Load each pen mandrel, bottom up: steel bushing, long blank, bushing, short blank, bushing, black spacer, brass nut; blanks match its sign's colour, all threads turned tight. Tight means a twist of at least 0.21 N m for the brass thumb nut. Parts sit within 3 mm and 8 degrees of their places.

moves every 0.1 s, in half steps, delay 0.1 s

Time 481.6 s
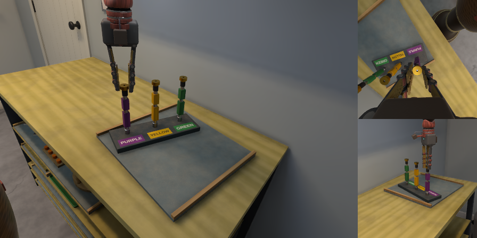C533 R464568402500600500401500487026e411431343

R501498497500612500507
R501498497500578500500
R499498498500530500500
R499498498500466500500
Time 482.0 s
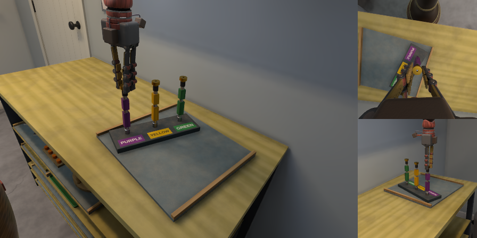C533 R464568402501600500414500550026e411431343

R499498498500414500500
R501496497500388500500
R498496497500382500500
R498496497500382500500
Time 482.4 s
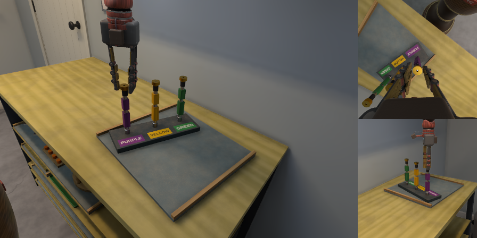C533 R465569402500600500400500495033e411431343

R499496498500382500500
R499496498500382500500
R499498498500382500500
R499498498500382500500
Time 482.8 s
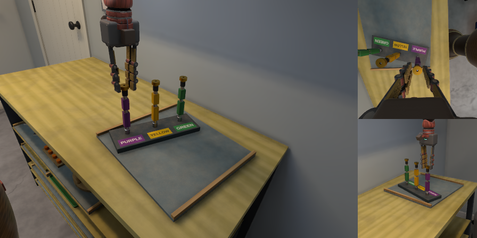C533 R464568402501600500436500423033e411431343

R499496498500382500500
R499496498500382500500
R499496498500382500500
R501498497500382500500
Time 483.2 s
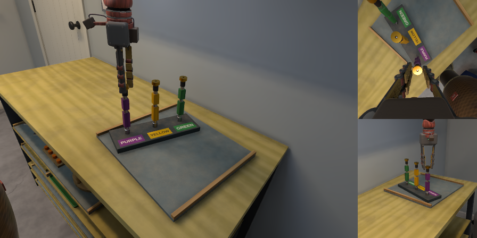C533 R464568402501600500514500401033e411431343

R501498497500382500500
R499498498500382500500
R499496498500382500500
R498496497500382500500
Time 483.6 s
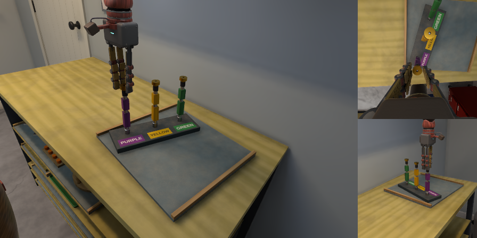C533 R464569402500600500582500443033e411431343

R498496497500382500500
R499498498502382499500
R499498498502382499500
R499498498500382500500
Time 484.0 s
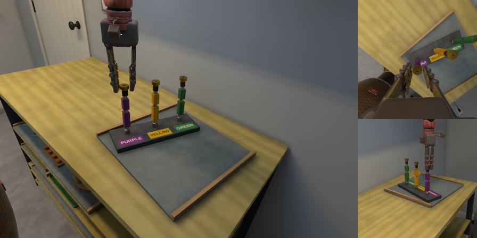C533 R464569402500600501598499522033e411431343

R499496498499390498482
R499496498499424498500
R499496498500462500500
hold
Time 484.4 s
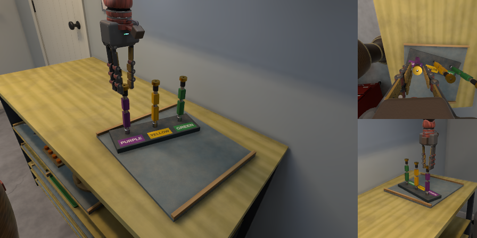C533 R464568402501600500565499576033e411431343

hold
hold
hold
hold
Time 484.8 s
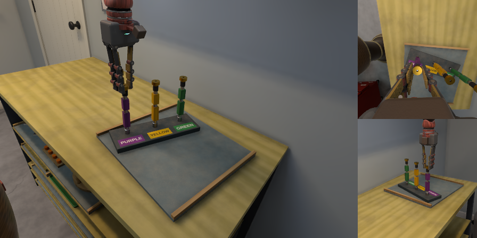C533 R464568402500600500563500578025e411431343

R499498498500546500500
R499498498500592500500
R499498498500616500500
R499498498500616500500
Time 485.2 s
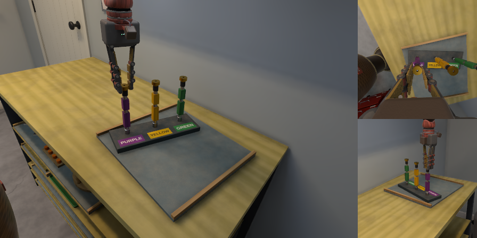C533 R464568402500600500588500547025e411431343

R499498498500618500500
R499498498500618500500
R499498498500618500500
R499498498500618500500
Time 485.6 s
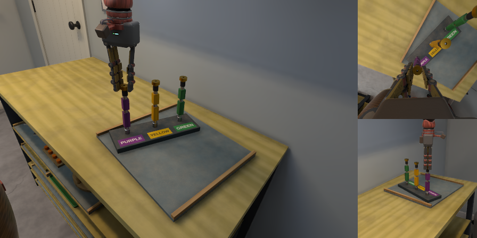C533 R464569402501600500594500467025e411431343

R499498498500618500500
R499498498500618500500
R499498498500618500500
R499498498500612500500
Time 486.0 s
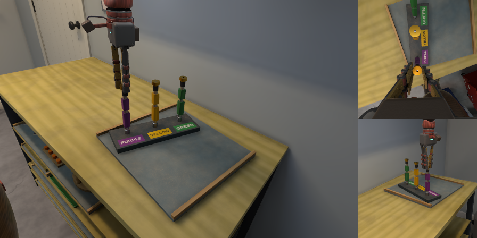C533 R464569402501600500540500408025e411431343

R499498498500586500500
R499498498500560500500
R499498498500544500500
R499498498500540500500
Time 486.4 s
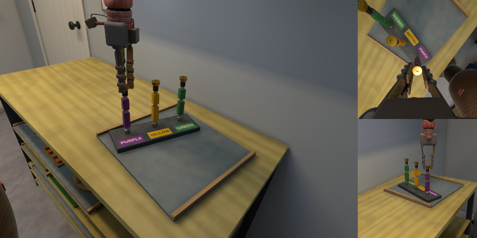C533 R464569402501600500485500401025e411431343

R499498498500538500500
R499496498500496500500
R499496498500482500500
hold
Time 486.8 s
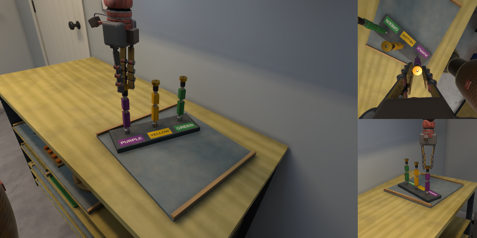C533 R464569402501600500475500403025e411431343

hold
hold
R499496498500512500500
R499496498500526500500
R499496498500536500500
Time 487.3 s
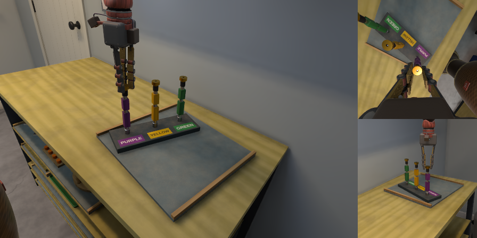C533 R464569402501600500471500404025e411431343

R499496498500536500500
R499496498500524500500
hold
hold
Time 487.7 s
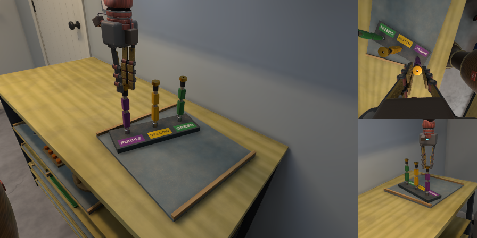C533 R464569402501600500454500411025e411431343

R499496498500502500512
hold
hold
hold
R499498498500502500500
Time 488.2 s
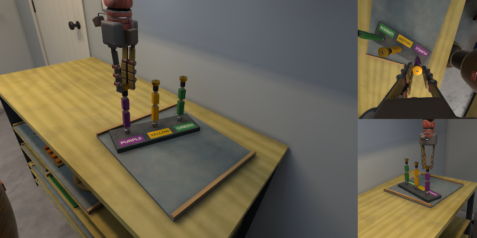C533 R464568402501600500454500411029e411431343

hold
hold
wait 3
R498482497
R500468496500496500533
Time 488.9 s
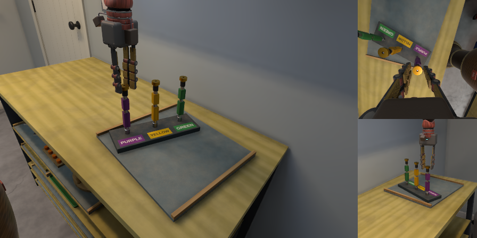C533 R464569402500600500453500412037e411431343

R500458491500484500500
R498462480500468500500
R499470466500450500500
R502480453500436500500
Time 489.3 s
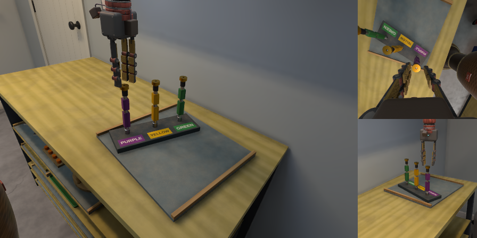C533 R464562401501600500463500407041e409428340

R501488449500430500500
R502490451500428500500
R502490453500428500500
R500490454500430500500
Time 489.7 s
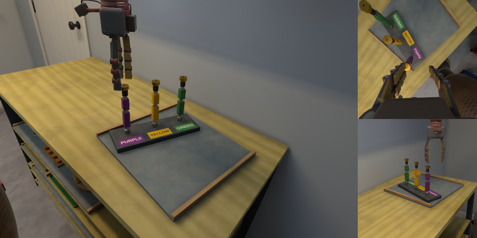C533 R465559391501600501509500400070e406425334

R501490456500430500500
R500492454498430501500
R501490452500428500500
R500490450500430500500
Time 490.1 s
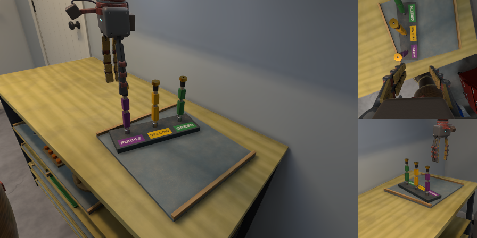C533 R465558383500600501555501417070e404423328

R499490448500436500500
R501490452499446498500
R500492463499462498500
R501492477500478500500
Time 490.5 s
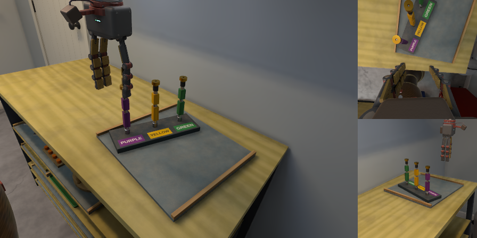C533 R466557373500600501586501449070e401421323

R499496489
R500496496498498501500
hold
hold
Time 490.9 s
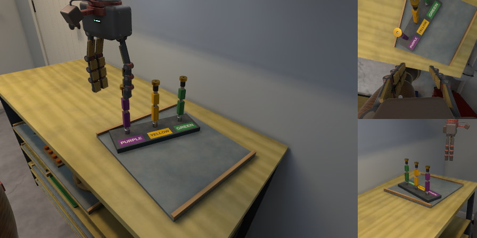C533 R466556370499600501591501458070e401421322

hold
hold
hold
hold
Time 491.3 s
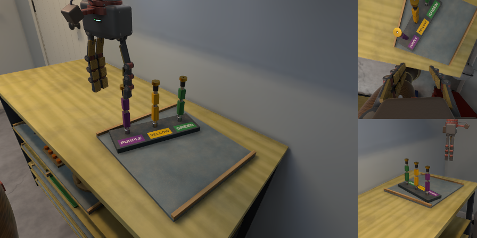C533 R466556370499600501591501458070e401421322

hold
hold
hold
hold
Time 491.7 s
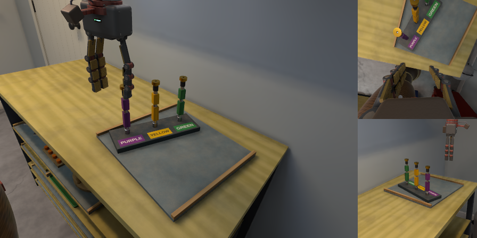C533 R466556370499600501591501458070e401421322

done
